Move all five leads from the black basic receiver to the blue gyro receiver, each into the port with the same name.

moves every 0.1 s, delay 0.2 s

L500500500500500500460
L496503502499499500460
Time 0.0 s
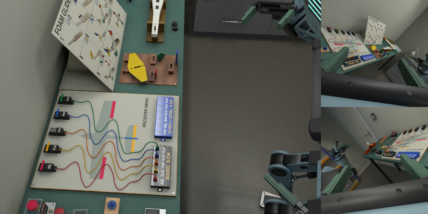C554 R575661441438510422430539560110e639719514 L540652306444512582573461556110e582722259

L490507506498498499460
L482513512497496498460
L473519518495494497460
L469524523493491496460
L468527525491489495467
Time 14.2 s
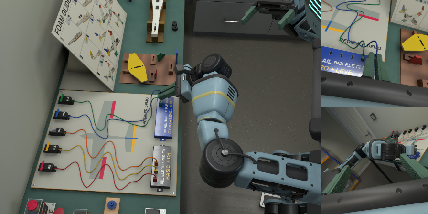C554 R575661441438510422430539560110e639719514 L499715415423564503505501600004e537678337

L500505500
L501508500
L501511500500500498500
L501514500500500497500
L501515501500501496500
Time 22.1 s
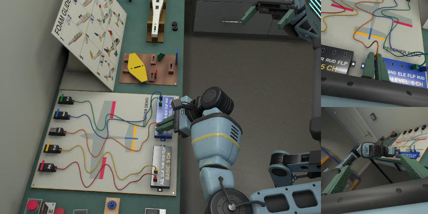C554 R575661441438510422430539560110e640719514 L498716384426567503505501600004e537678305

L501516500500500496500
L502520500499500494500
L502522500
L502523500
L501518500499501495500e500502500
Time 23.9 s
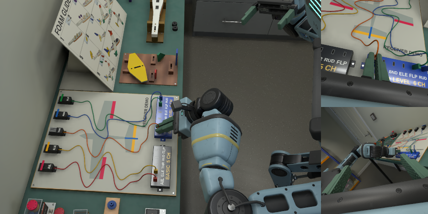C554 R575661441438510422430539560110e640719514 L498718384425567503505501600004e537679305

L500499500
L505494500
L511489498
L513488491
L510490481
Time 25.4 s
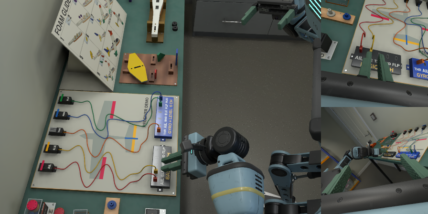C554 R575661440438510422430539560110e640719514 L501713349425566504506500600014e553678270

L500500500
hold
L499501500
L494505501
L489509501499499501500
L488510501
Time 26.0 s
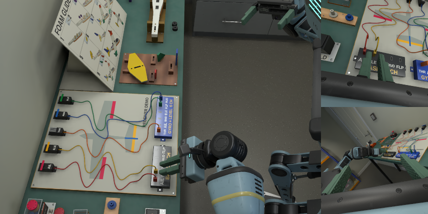C554 R575661441438510422430539560110e640719514 L500714349425566504506500600014e553679270

L490508501
L495504500
hold
L500500500
L500500500501500500485
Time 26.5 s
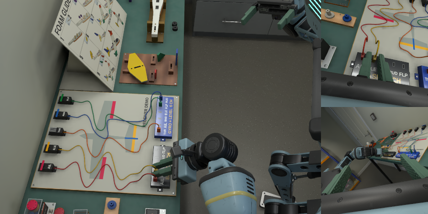C554 R575661441438510422430539560110e640719514 L496718349424565503505501600014e552680272

hold
hold
hold
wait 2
L500492500
L500484500e500489500
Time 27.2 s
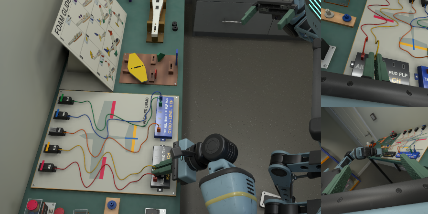C554 R575661441438510422430539560110e640719514 L496718349424565503505501600004e552680271

L500476502
L502476507
L502481519
L503488531
L504494542499500500500
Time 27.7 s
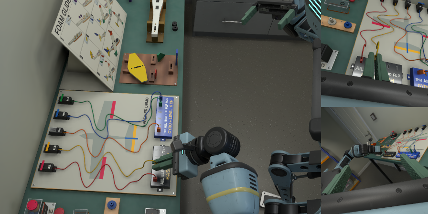C554 R575661440438510422430539560110e639719514 L496708351424565503505500600004e550675275

L504498548e478493545
L505500551e480494549
L505500551e484495549
Re498501501 L505501551
L505499550
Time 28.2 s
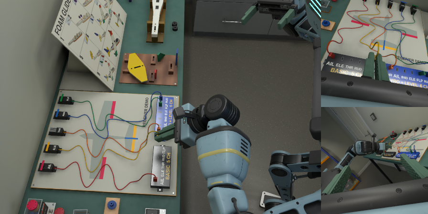C554 R575661441438510422430539560110e640719514 L498705373424565503505501600004e541673294

L505505546e494502544
L502504540501501500500e498498539
L500513528
L498518517
L497519508
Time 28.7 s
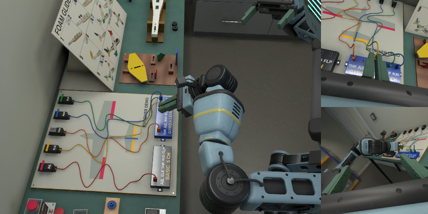C554 R575661441438510422430539560110e639719514 L500707398424565503505501600004e536673320

L496514502
L498507500
hold
hold
L501502500
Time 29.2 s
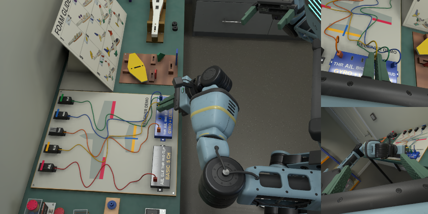C554 R575661441438510422430539560110e639719514 L498714403424565504505501600004e536677324

L501504500
L501506500
L501508500500500499500
L501511500500500498500
L501514500500500497500
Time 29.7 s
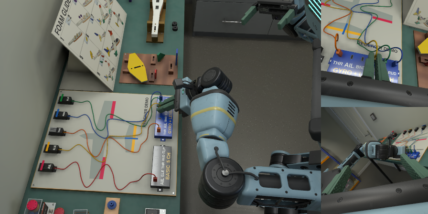C554 R575661441438510422430539560110e639719514 L499716403424565504505501600004e536678324

L501516500499500496500
L501520500499500495500
L501522500499500494500
hold
L501518500498501495500
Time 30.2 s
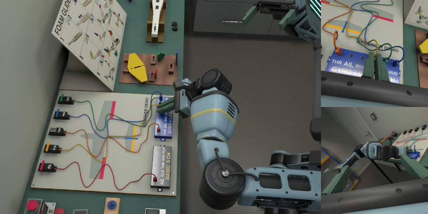C554 R576661440438510422430539560110e639719514 L499717403424565503505500600004e536679324

L501511500499501496500
L500505500499500498500
L500500500499500499500
L500499500
hold
hold
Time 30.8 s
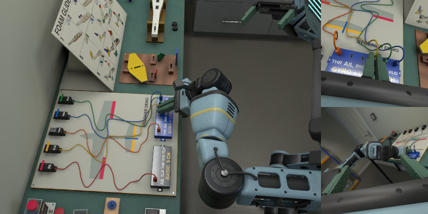C554 R575661441438510422430539560110e639719514 L499717403424565503505501600004e536679324

hold
L500500500500500501510
hold
hold
L500501500
L501500500
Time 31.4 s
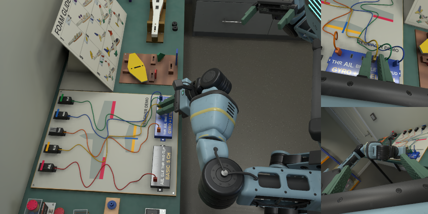C554 R575661441438510422430539560110e639719514 L499717403424565503505501600014e536679324

L507495499
L512490498e500491498
L512489490
L510490480
L505494467
L500498455
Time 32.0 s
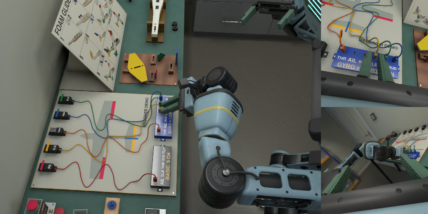C554 R575661441438510422430539560110e639719514 L503714400424565503505501600014e536676320

L497499448500500499500
L497499447e511499445
L498500447e516496444
L498500446
L497499447500500499500
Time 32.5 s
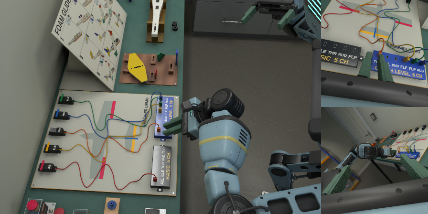C554 R575661441438510422430539560110e639719515 L503712377425566503505501600014e539676299

L497501449
L497499456
L497501465
L496503476
L495504486
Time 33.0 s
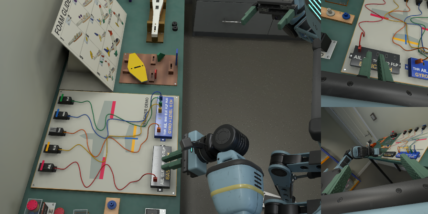C554 R575661441438510422430539560110e639719514 L502712348425567504505501600014e555678268

L496502494
L498501498
hold
hold
L494504500e499498501
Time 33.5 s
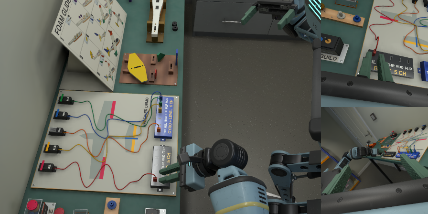C554 R575661441438510422430539560110e639719514 L501714342426567503505501600014e557678265

L489509501
L488510501
L490509501
hold
hold
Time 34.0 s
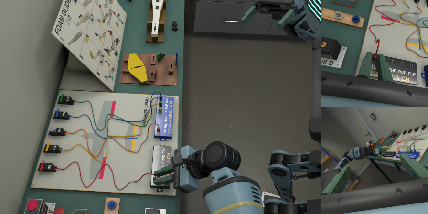C554 R575661441438510422430539560110e639719514 L496717343426567503505501600014e556679266

L500500500
L500500500500500500485
hold
L500500500
hold
hold
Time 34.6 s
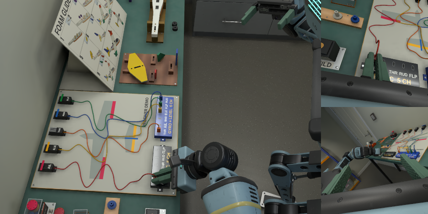C554 R575661441438510422430539560110e639719514 L496718343426567503505501600004e556679266

hold
L500492500
L500483501
L500474503
L502475508
L502482522e486487518
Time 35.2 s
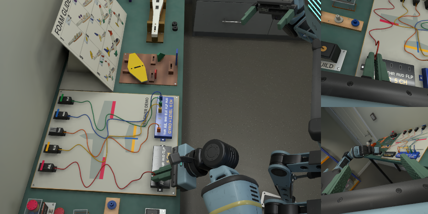C554 R575661441438510422430539560110e639719514 L496711343425567503505501600004e556677267

L503489536
L505495547
L506499552
L506500554
L506500553e480496552
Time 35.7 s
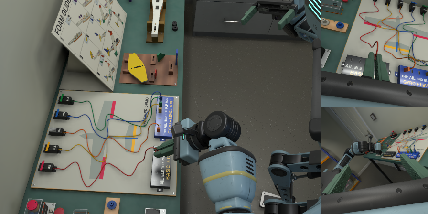C554 R575661441438510422430539560110e639719514 L497706363425567503505501600004e545673285

Re500500500 L505502550e485495549
L503505545e490498544
Re502500499 L501511533
L499520520
L497520509
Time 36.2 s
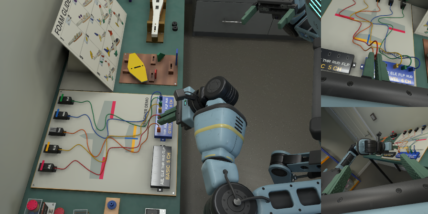C554 R575661441438510422430539560110e640719514 L499708388425566503505501600004e537673309

L496512503e500502502
L498508500e500501499
hold
hold
L500499500
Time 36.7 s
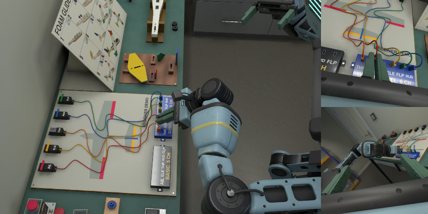C554 R575661441438510422430539560110e639719514 L498715390425566503505501600004e536675312

hold
L500501500
L500503500
L501505500500500499500
L501507500
L500510500500500499500
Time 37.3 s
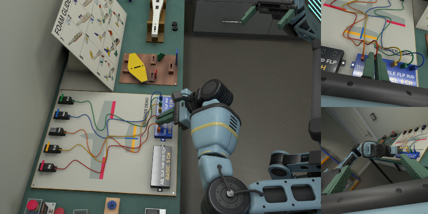C554 R575661441438510422430539560110e639719514 L498715390425566503505501600004e536676312

L500513500500500497500
L501516500500500496500
L501518500500500495500
L501521500
L501522500
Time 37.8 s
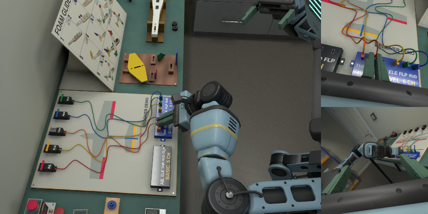C554 R575661440438510422430539560110e639719514 L498718390426567504505500600004e536678312

L501518500
L501512500498501496500
L500505500499501498500
L500499500500500499500
L500498500500500500500
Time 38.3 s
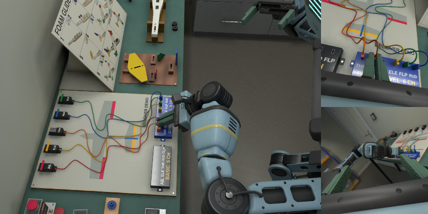C554 R575661441438510422430539560110e639719514 L498718390425567503505501600004e536678312

L500497500
hold
hold
L500499500
L500500500500500501510
hold
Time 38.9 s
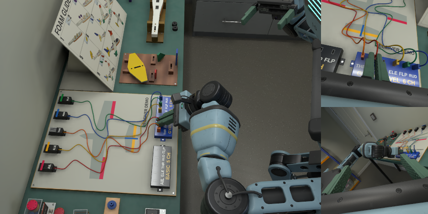C554 R575661441438510422430539560110e639719514 L498717390426567503505501600004e536678312

hold
hold
L501500500
L506496500
L511491499e500492499
L514484499e501486501
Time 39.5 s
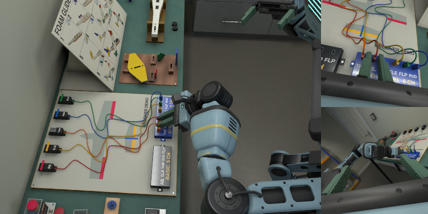C554 R575661441438510422430539560110e639719514 L498717390425566503505501600014e536678312

L516478498e501488501
L515474499e501487500
L513476499500500499540e501487500
L510472500500500500540
L510476499499500500540
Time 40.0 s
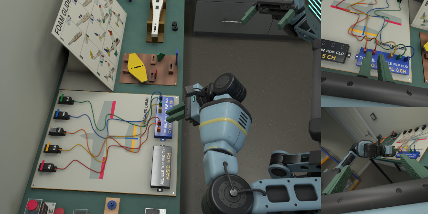C554 R575661441438510422430539560110e639719514 L506706390425566503505501600014e537673312

L508481499500500500540
L505487500500500500540
L502494500500500500540
L500499500500500500532
hold
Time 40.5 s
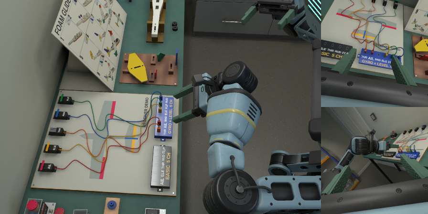C554 R575661441438510422430539560110e639719514 L510696390425566504505501600085e537666312

L500500500
hold
hold
hold
hold
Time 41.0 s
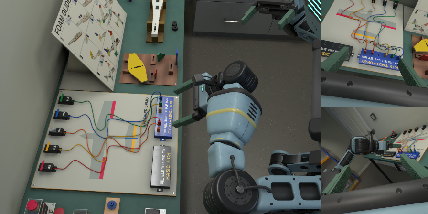C554 R575661441438510422430539560110e639719514 L510696390425567504505501600109e537666312

hold
hold
hold
hold
hold
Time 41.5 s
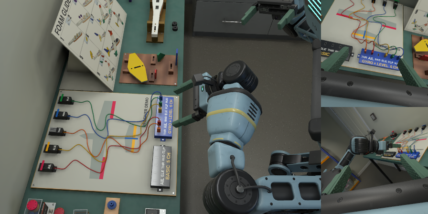C554 R575661441438510422430539560110e639719514 L510696390425566504505501600109e537666312

done
